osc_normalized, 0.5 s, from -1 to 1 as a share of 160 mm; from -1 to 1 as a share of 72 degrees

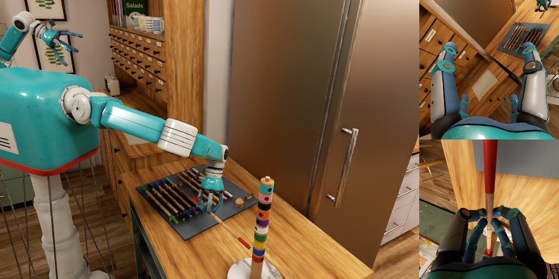R 170 -627 954, -41 -5 -91, 30 -95 -8, 13, tips 0 -13 123, 14 0 122, 0 14 123, -13 0 123. L 360 146 1455, 43 -72 -55, -80 -59 14, 126, tips 0 73 123, 73 0 123, 0 -73 123, -73 0 123. Base. Camera -629 -966 1628, 84 36 -41, 40 -91 2

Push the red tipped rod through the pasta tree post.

[-0.022, -0.035, 0.000, 0.000, 0.000, 0.000, 1.00, 0.000, 0.000, 0.000, 0.007, 0.006, 0.001, 0.000, 0.000, -0.006, 0.000, 0.000, -0.006, 0.000, 0.000, 0.000, 0.000, 0.000, 0.000, -1.00, 0.000, 0.000, 0.000, 0.000, 0.000, 0.000, 0.000, 0.000, 0.000, 0.000, 0.000, 0.000, 0.000, 0.000, 0.000]
